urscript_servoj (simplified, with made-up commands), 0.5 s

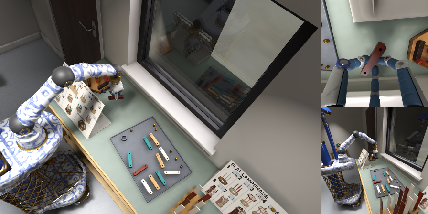R joints 13 42 11 83 -9 56 -55, 599 -53 153, 1 0 -100, 57 82 0, 21, tips 0 -23 146, 13 9 144, -13 9 144. Torso joints 586. Base. Camera 58 -762 1423, 47 30 -83, 71 -69 15
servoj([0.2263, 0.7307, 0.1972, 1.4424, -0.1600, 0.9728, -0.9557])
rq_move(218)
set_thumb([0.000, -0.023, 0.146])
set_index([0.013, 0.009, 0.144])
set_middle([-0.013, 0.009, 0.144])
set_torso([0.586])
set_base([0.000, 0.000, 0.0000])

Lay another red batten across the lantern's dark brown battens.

servoj([-0.0602, 0.6795, 0.1602, 1.4215, -0.1131, 1.0466, -0.4658])
rq_move(245)
set_thumb([0.000, -0.017, 0.144])
set_index([0.013, 0.005, 0.144])
set_middle([-0.013, 0.005, 0.144])
set_base([0.000, 0.000, 0.0001])
